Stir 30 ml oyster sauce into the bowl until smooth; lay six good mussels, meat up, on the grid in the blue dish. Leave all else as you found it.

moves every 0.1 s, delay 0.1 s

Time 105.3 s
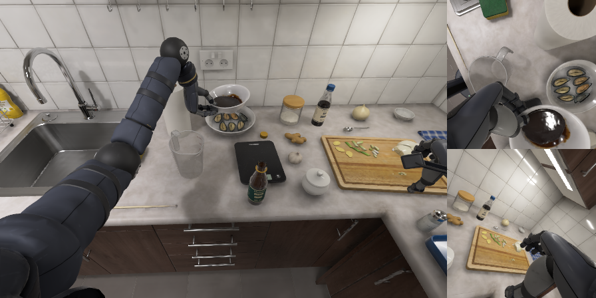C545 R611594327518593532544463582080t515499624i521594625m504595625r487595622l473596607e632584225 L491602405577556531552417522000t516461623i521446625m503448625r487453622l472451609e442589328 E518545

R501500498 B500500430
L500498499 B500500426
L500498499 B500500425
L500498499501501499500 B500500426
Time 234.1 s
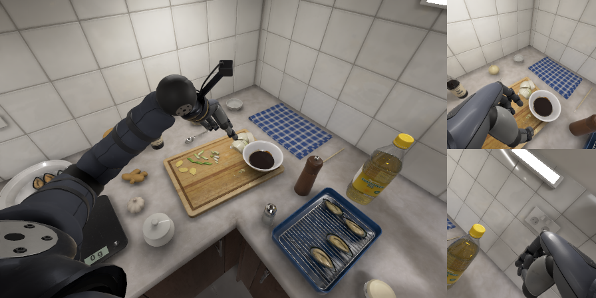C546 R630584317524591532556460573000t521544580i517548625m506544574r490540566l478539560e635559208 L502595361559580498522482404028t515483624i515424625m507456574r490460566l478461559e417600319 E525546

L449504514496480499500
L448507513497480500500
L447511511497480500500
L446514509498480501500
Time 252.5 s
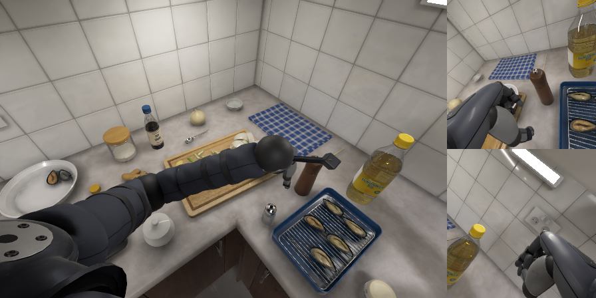C546 R630584317524591532556460573000t521544580i517548625m506544574r490540566l478539560e635559208 L543620343521598496470502405027t515483625i515424626m506457574r490460566l478461559e453609321 E525546

L456490536499484497500
L454491535499484497500
L453493534499483498500e470494500
L452494531499483498500e470493499
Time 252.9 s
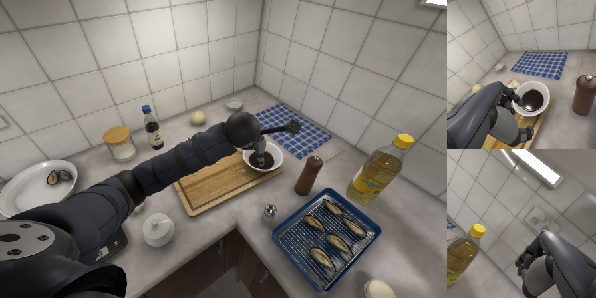C546 R630584317524591532556460573000t521544580i517548625m506544574r490540566l478539560e635559208 L525616359526597499493501400027t515483625i515424626m506457574r490460566l478461559e440608321 E525546

L450495528499482498500e470495497
L448497525499481497500e470496494
L447499522500481497500
L446501519500481498500
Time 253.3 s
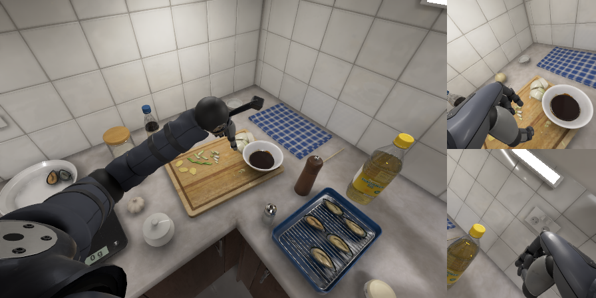C546 R630584317524591532556460573000t521544580i517548625m506544574r490540566l478539560e635559208 L504613371529596505520499402027t516483625i515424626m506457574r490460566l478461559e427605320 E525546

L445503515499480498500
L445505512499480498500
L445507507499480498500e469495483
L444509504500480499500
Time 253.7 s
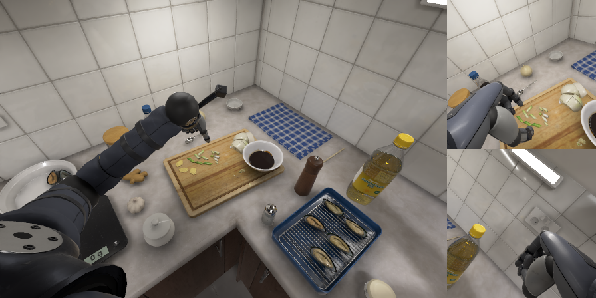C546 R630584317524591532556460573000t521544580i517548625m506544574r490540566l478539560e635559208 L481614379530594513547497412027t515483625i515424626m506457574r490460566l478461559e415604314 E525546

L444511500500480499500
L444513496499480499500
L445513493499480499500
L445514492500480499500
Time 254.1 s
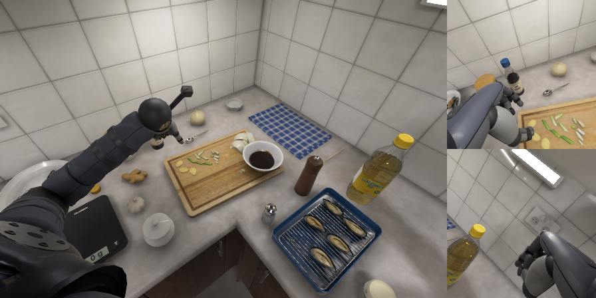C546 R630584317524591532556460573000t521544580i517548625m506544574r490540566l478539560e635559208 L457619379528594521570495429027t515483625i515424626m506457574r490460566l478461559e402603305 E525546

L445514492500481499500e475493474
L445514492499482500500
L445513492499482500500
L445512491499482500500
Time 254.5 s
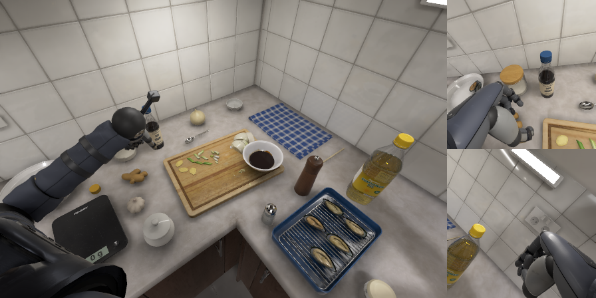C546 R630584317524591532556460573000t521544580i517548625m506544574r490540566l478539560e635559208 L433625376523593527587493451027t515483625i515424626m506457574r490460566l478461559e391600294 E525546

L445512491500482501500
L445512491500482501500e491500478
L445511491499483501500e493499480
L445510491499484502500e495500483
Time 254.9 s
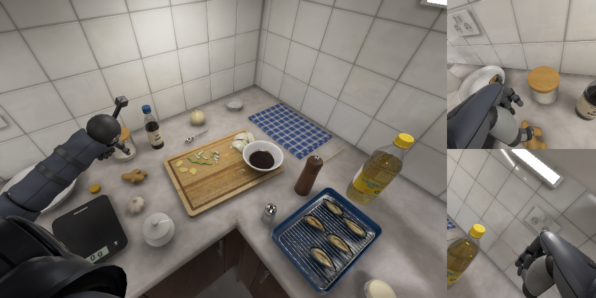C546 R630584317524591532556460573000t521544580i517548625m506544574r490540566l478539560e635559208 L409630373515594532597493476027t515483625i515424626m506457574r490460566l478461559e386600283 E525546

L445510491499484502500e496501485
L445510490500484502500e497501487
L444509490500484503500e497500490
L444509490499485503500e498499493
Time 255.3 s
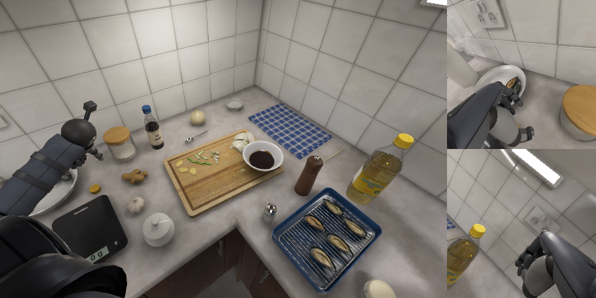C546 R630584317524591532556460573000t521544580i517548625m506544574r490540566l478539560e635559208 L388634370507594533600494496027t516483625i515424626m506457574r490460566l478461559e385601276 E525546

L445508490499485503500e498498496
L445507490499486503500e497496498
L446506490499487504500e497495501
L449505490499487504500e497495503
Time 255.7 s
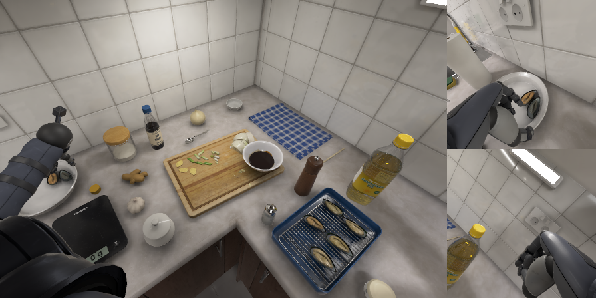C546 R630584317524591532556460573000t521544580i517548625m506544574r490540566l478539560e635559208 L361638365495595532598498520027t516483625i515424626m506457574r490460566l478461559e383600274 E525546

L458504492499489503500e498495504
L469503494499492502500
L483501497500496502500
hold
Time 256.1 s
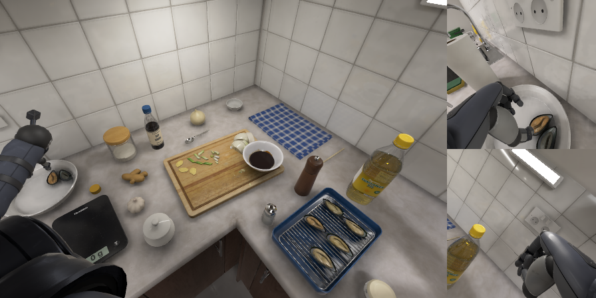C546 R631584317524591532556459573000t521544580i517548625m506544574r490540566l478539560e635559208 L342640361487595529594502535027t516483625i515424626m506457574r490460566l478461559e383598276 E525546

hold
hold
hold
L499509505499496499500t500502500i500498500
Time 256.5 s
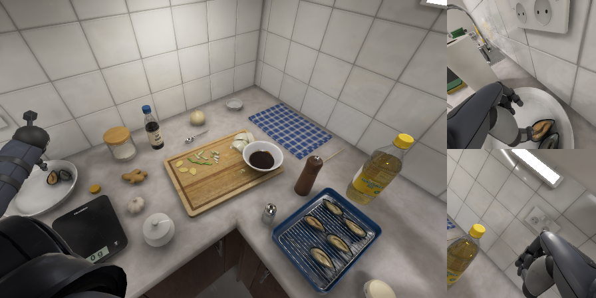C546 R630584317524591532556460573000t521544580i517548625m506544574r490540566l478539560e635559208 L341640361485594529593503536027t516483625i515424626m506457574r490460566l478461559e382598276 E525546

L498517511499492499500
L498522513499490499500
L499525511499492500500
L500523506500495500500
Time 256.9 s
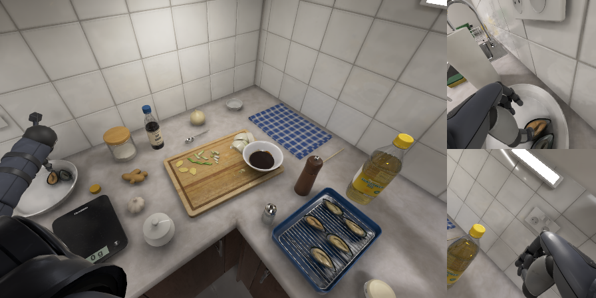C546 R630584317524591532556460573000t521544580i517548625m506544574r490540566l478539560e635559208 L340646364484595527589503545030t515484625i515422625m506457574r490460566l478461559e385599283 E525546

L500519501
L500514499
L500511499
L501509500
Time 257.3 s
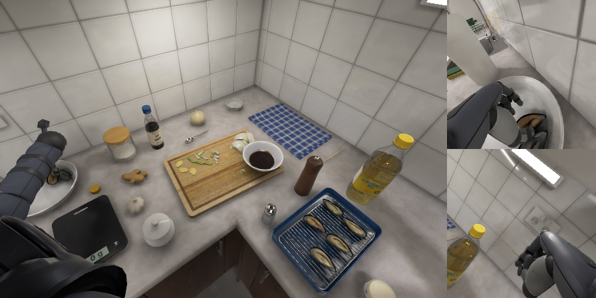C546 R630584317524591532556460573000t521544580i517548625m506544574r490540566l478539560e635559208 L340655366483595526587503549030t515484625i515422625m506457574r490460566l478461559e389601287 E525546

L501508501
L498506499t499500500
L495504497
L493501495
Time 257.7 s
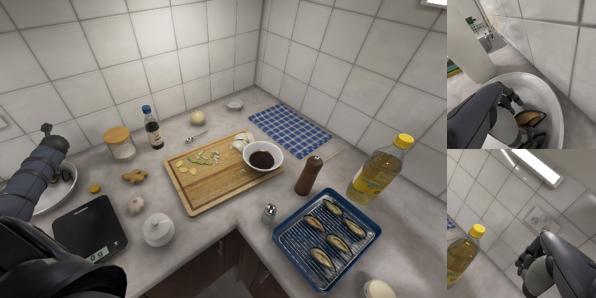C546 R630584317524591532556460573000t521544580i517548625m506544574r490540566l478539560e635559208 L340658366483595526587503549030t515485625i515422625m506457574r490460566l478461559e390602288 E525546

L492501495
L493501497t499498500
L497502499
L502502501
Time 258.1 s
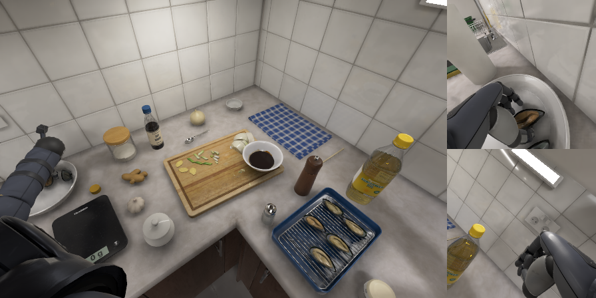C546 R630584317524591532556460573000t521544580i517548625m506544574r490540566l478539560e635559208 L337658364483595526587502549031t515486625i515422625m506457574r490460566l478461559e389602287 E525546

L505502503t500497500e500499502
L505502503
Lt499501500
hold
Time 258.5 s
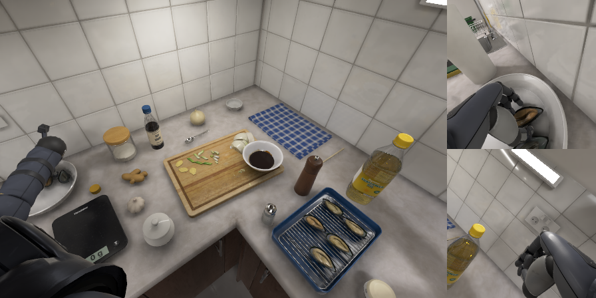C546 R630584317524591532556460573000t521544580i517548625m506544574r490540566l478539560e635559208 L338658365483595526587503549027t515481624i515422625m506457574r490460566l478461559e389601287 E525546

Lt499503500
Lt499504500
hold
Lt500496500i500505500
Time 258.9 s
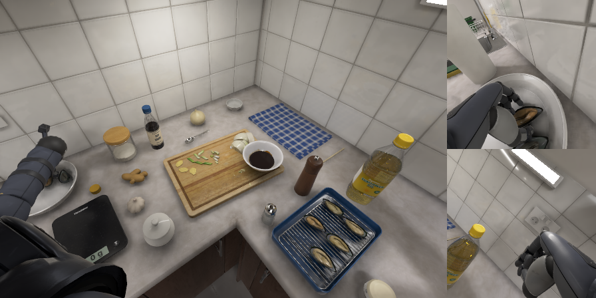C546 R630584317524591532556460573000t521544580i517548625m506544574r490540566l478539560e635559208 L338658365483595526587503549027t515482624i515422625m506457574r490460566l478461559e389601287 E525546

L502502501t500496500
L503503501i500505500
Lt500496500i500505500
Lt500497500i500505500
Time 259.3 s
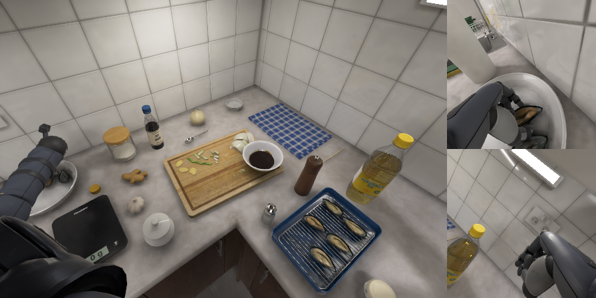C546 R630584317524591532556460573000t521544580i517548625m506544574r490540566l478539560e635559208 L339658365483595526587502549023t516479624i515426626m506457574r490460566l478461559e389601288 E525546

L500502500t499497500i500506500
Lt499499500i500503499
Lt500495499i501507498m500500498r500500498l501500498
Lt500494499m500500497r500500497
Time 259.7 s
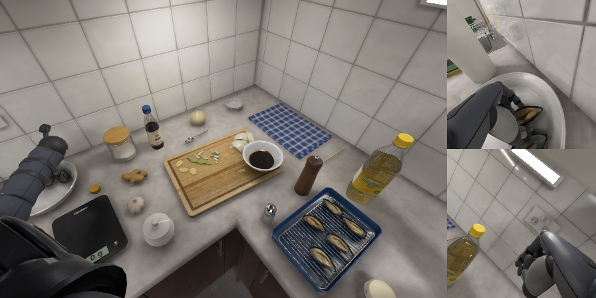C546 R630584317524591532556460573000t521544580i517548625m506544574r490540566l478539560e635559208 L339658365483595526587502549020t516478624i515429626m506457574r490460566l478461559e389601288 E525546

Lt500493499i501507499m500500497l501499497
Lm500500497r500500497
Lm500500497r500500497l501500498
Lm500500497l500500498
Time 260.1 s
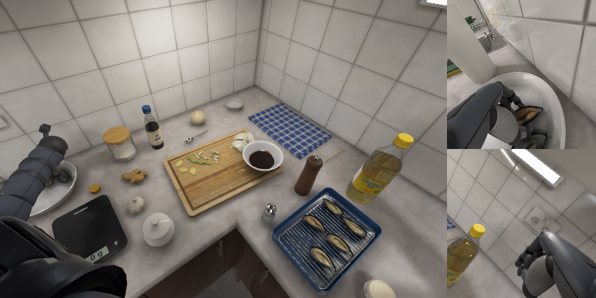C546 R630584317524591532556460573000t521544580i517548625m506544574r490540566l478539560e635559208 L339658365483595526587502549019t516478624i516430625m506457571r490460563l479461557e389601287 E525546

Lm500500497r500500497l500500498
hold
Lm500500497r500499498l500499498
hold
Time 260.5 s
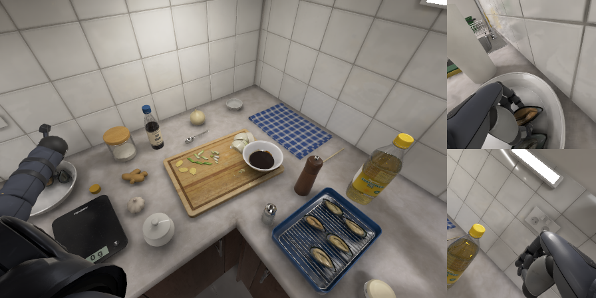C546 R630584317524591532556460573000t521544580i517548625m506544574r490540566l478539560e635559208 L339658365483595526587502549019t516477624i516430625m506457567r490460560l479460554e389601288 E525546

hold
L499496498m500499499r500499499l500499499
L497488496
L499474496500501500500t500494499i500505499
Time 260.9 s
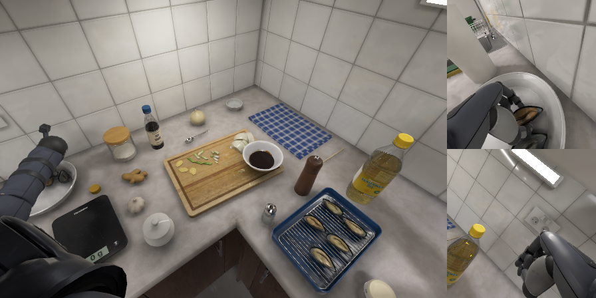C546 R630584317524591532556460573000t521544580i517548625m506544574r490540566l478539560e635559208 L339658365483595526587502549019t516477624i516430625m506456565r490459558l478459553e389601287 E525546

L506464496500503500500t501496499i500503499m500500501r500500501l501500501
L521462498499508501500m500500502l501501502
L535466501499513502500m500500503r500500502e490493483
L544472504499518502500i500504500
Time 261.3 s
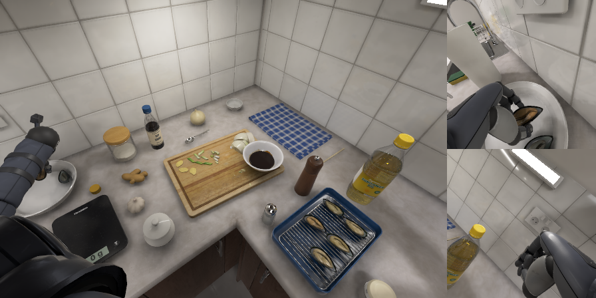C546 R631584317524591532556460573000t521544580i517548625m506544574r490540566l478539560e635559208 L342645363484595527590503544020t516478624i515430625m506456565r490458558l479459553e385598282 E525546

L548476505499520501500t500495499i500505499
L550479506499520501500t500494499i501506499
L550480506499520501500t500493499i501507499m500500499r499500499l500500499e496496494
L551481505499520501500m500500498e495494497
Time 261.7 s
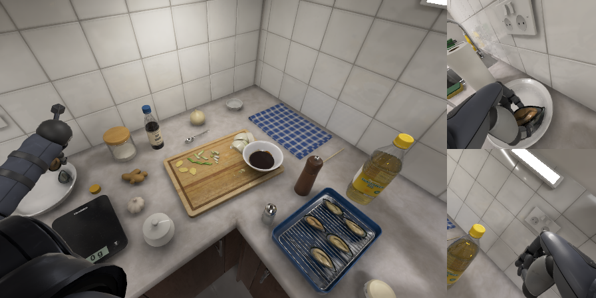C546 R630584317524591532556460573000t521544580i517548625m506544574r490540566l478539560e635559208 L362634365489595529598506518019t516478624i515430625m506456567r490458560l479459554e382597276 E525546

L552482505499520501500r500499498e496493500
L553484505500521502500m500500498l500499499e497493503
L554486504499521502500e498493507
L556488504499520501500e499493512
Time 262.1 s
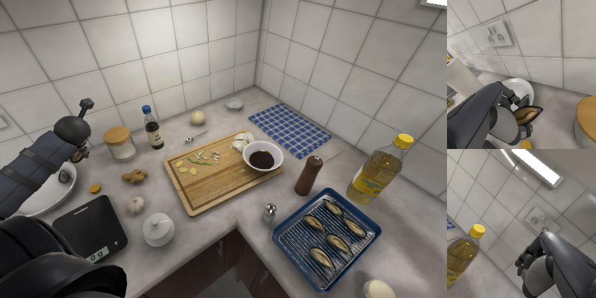C546 R630584317524591532556459572000t521544580i517548625m506544574r490540566l478539560e635559208 L384626367495595531599509488019t516477624i515430625m506456565r490458558l478459553e380594276 E525546

L557488504499520501500e499491516
L557490504499520501500e500490519
L557491503499520501500e502489522
L557492503499519501500e504489526
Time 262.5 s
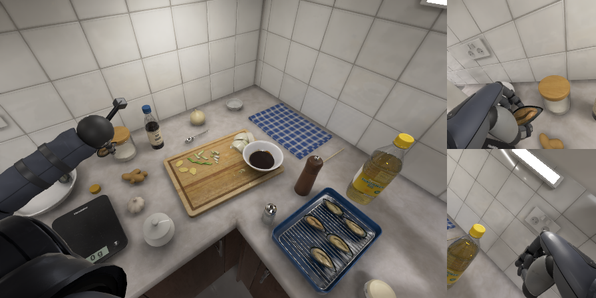C546 R630584317524591532556460573000t521544580i517548625m506544574r490540566l478539560e635559208 L409621369501595530591511460019t516477624i515431625m506456565r490458558l478458552e380590282 E525546

L557493503499519501500
L557494503499519501500
L558494504499519501500
L559495504499519501500
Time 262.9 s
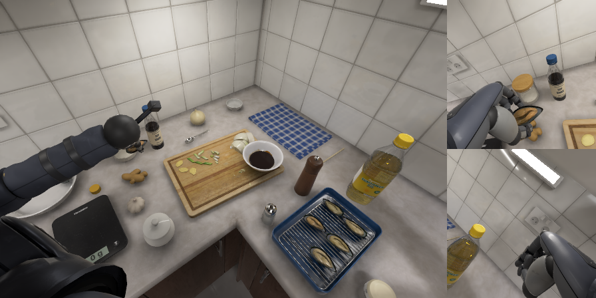C546 R630584317524591532556460573000t521544580i517548625m506544574r490540566l478539560e635559208 L433618369506596527576513436019t516477624i515431625m506456565r490458558l478458552e384588294 E525546

L559496503499519501500
L558497502499519501500
L558497500499519501500
L558498498499520501500
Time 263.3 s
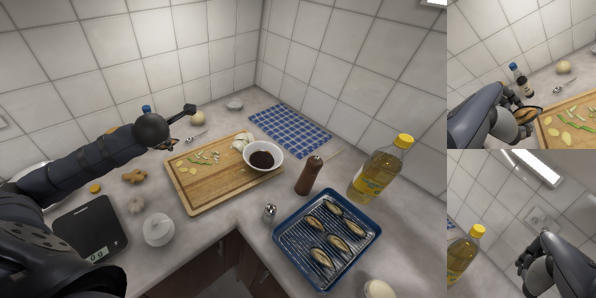C546 R630584317524591532556460573000t521544580i517548625m506544574r490540566l478539560e635559208 L458617370511597523555513418019t516477624i515431625m506456565r490458558l478458552e396597305 E525546

L558499496499520501500e532511519
L557500493499520501500e531509517
L555501491499520501500t501494499i500505499e531509515
L554503488499520501500t501495499i500504499e531509513
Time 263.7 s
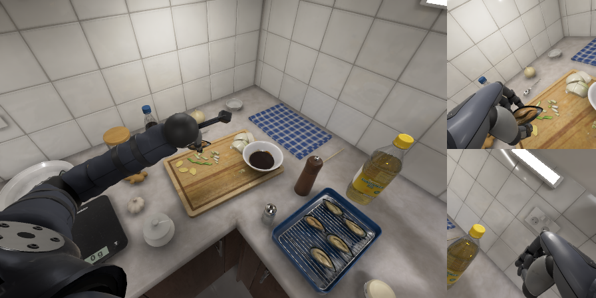C546 R630584317524591532556459573000t521544580i517548625m506544574r490540566l478539560e635559208 L483617368514597517529513405019t516477624i515431625m506456565r490458558l478458552e411602313 E525546

L553503485499520501500t501494499i501505499m500500501e530508511
L551504482499520501500t501495499i501504499e529507509
L550506479499520501500r500500501l501501501e528506507
L548507476498520501500t500496500i500503500m500500501r500501501e527505505
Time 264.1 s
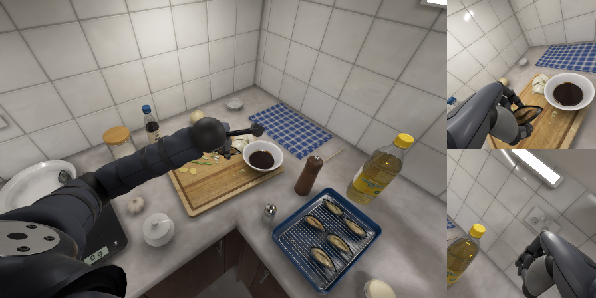C546 R630584317524591532556460573000t521544580i517548625m506544574r490540566l478539560e635559208 L505618362516598511500511401019t516477624i515431625m506456565r490458558l478458552e424606318 E525546

L546507474498520501500m500500502r500501502e527505504
L545508472499520501500l500500501e526505503
L544510469499520501500t500495499i500505499
L542510467499520501500
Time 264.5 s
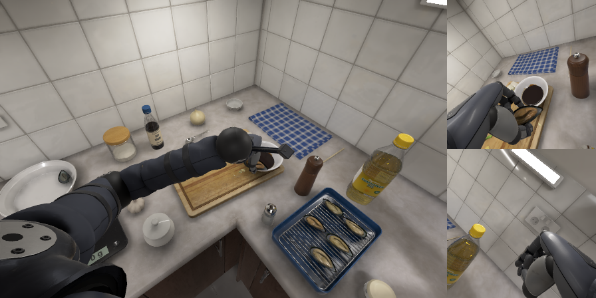C546 R630584317524591532556460573000t521544580i517548625m506544574r490540566l478539560e635559208 L526621351516599504471509405019t516477625i515430626m506456567r490459559l479459554e436608320 E525546

L540511464499520502500
L539512462499520502500
L538513460498520501500
L536513459498519501500e524504496
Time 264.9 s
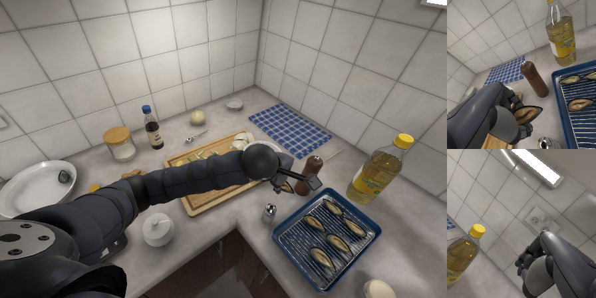C546 R630584317524591532556460573000t521544580i517548625m506544574r490540566l478539560e635559208 L543626335513599498444506418019t516477624i515431625m506456567r490459560l478459554e447611319 E525546

L532513459499518501500e523503496
L526511466499515501500e519503496
L519509474499511500500e515503496
L510504486499506500500
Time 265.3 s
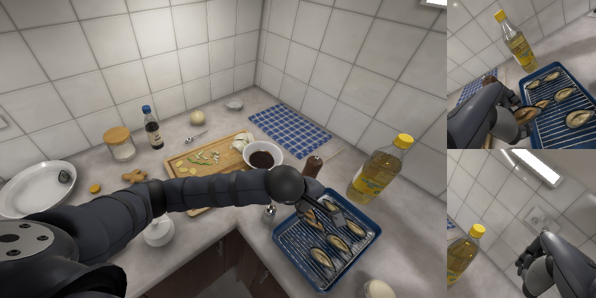C546 R630584317524591532556460573000t521544580i517548625m506544574r490540566l478539560e635559208 L556632319510599493424503435019t516477624i515431625m506456567r490459560l478459554e457612318 E525546

L502501495
hold
hold
hold
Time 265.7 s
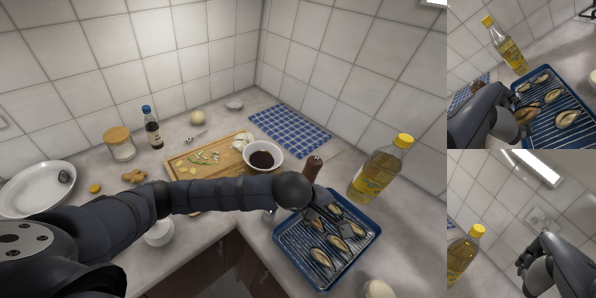C546 R630584317524591532556460573000t521544580i517548625m506544574r490540566l478539560e635559208 L559633315510599492421503439019t516477624i515431625m506456567r490459560l478459554e460612317 E525546

hold
L498511499500502500500
L495523499500504500500
L493530499500504500500
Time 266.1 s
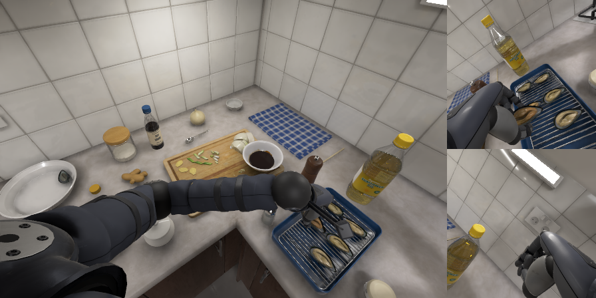C546 R630584317524591532556460573000t521544580i517548625m506544574r490540566l478539560e635559208 L559634315510599492420503440019t516477624i515431625m506456567r490459560l478459554e459613317 E525546

L493531499500505499500
L493530498500505499500
L494528498501504500500
L497521499
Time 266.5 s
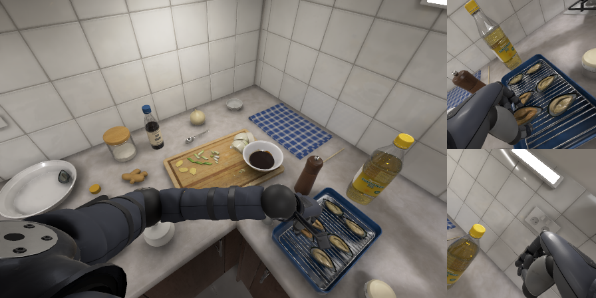C546 R630584317524591532556460573000t521544580i517548625m506544574r490540566l478539560e635559208 L556647314509599491416503445019t516477624i515431625m506456567r490459560l478459554e452616314 E525546

L499515499500501500500
L500507500
hold
hold
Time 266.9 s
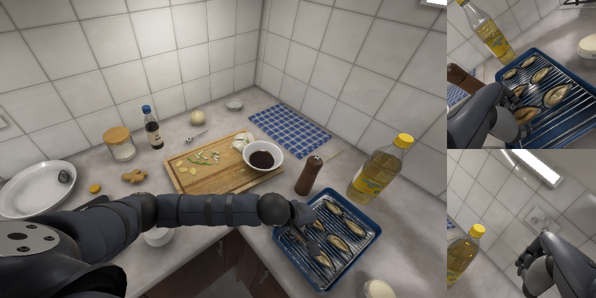C546 R630584317524591532556460573000t521544580i517548625m506544574r490540566l478539560e635559208 L555654314509599491415503448019t516477624i515431625m506456567r490459560l478459554e450618312 E525546

hold
Lt500498500i501502500
Lt500501500i500501500
Lt500502500i500498500
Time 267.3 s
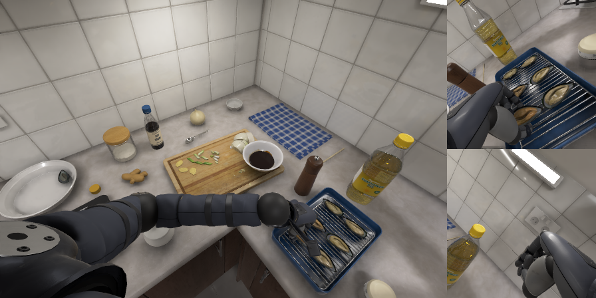C546 R630584317524591532556460573000t521544580i517548625m506544574r490540566l478539560e635559208 L555654314509599491415503447019t516477624i515430625m506456567r490459560l478459554e450618312 E525546

Lt500503500i499497500
Lt500503500i500496500
Lt500504500i500495500m500500502r500500502l500500502
Lm500501504r500502503l500502503
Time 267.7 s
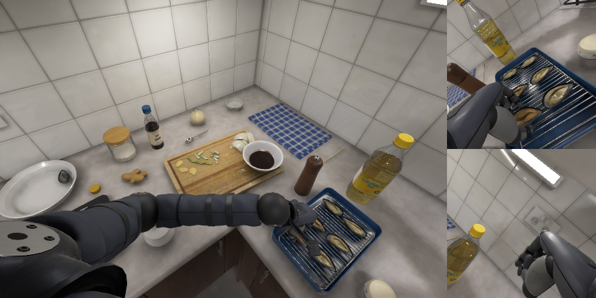C546 R630584317524591532556460573000t521544580i517548625m506544574r490540566l478539560e635559208 L555654314509599491415503447023t516480625i515428626m506456567r490459560l478459554e450618312 E525546

Lm500501505r500502503
Lm500500504r500501503l501501503
Lm500500503
Lr500500502
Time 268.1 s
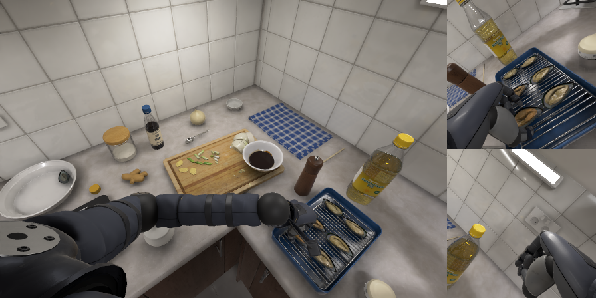C546 R630584317524591532556460573000t521544580i517548625m506544574r490540566l478539560e635559208 L555654314509599491415503447027t515483624i515424626m506457572r490460563l478461557e450618312 E525546

Lr500500502l500500501
hold
hold
L499496500
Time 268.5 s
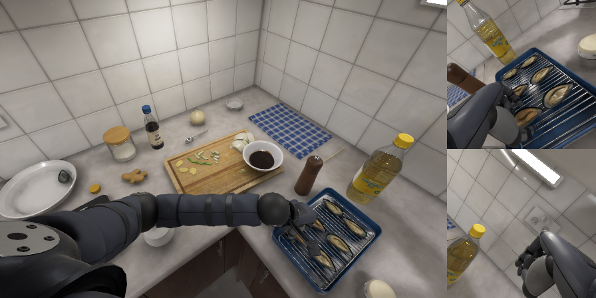C546 R630584317524591532556460573000t521544580i517548625m506544574r490540566l478539560e635559208 L555654314509599491415503447028t516483624i515424626m506457574r490460566l479461559e450618312 E525546

L499488500
L499477500
L499467500e505489512
L496459499500498500500e505487514
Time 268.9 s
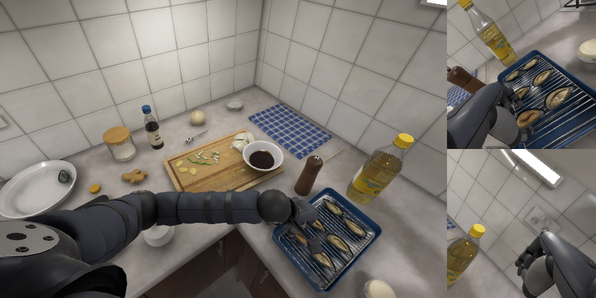C546 R630584317524591532556460573000t521544580i517548625m506544574r490540566l478539560e635559208 L555649314509599492415503447028t516483624i515424626m506457574r490460566l479461559e450617313 E525546

L490455498500496500500
L485454497500495500500
L481454497499494501500
L481457497499493501500
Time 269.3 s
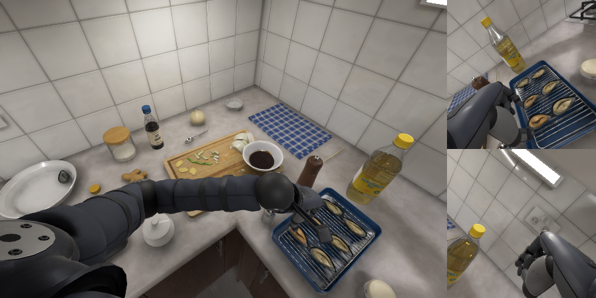C546 R630584317524591532556460573000t521544580i517548625m506544574r490540566l478539560e635559208 L551631313510599492418504443028t516483624i515424626m506457574r490460566l479461559e451612318 E525546

L482461497500494500500
L487471497500495500500
L494486499
L499497500
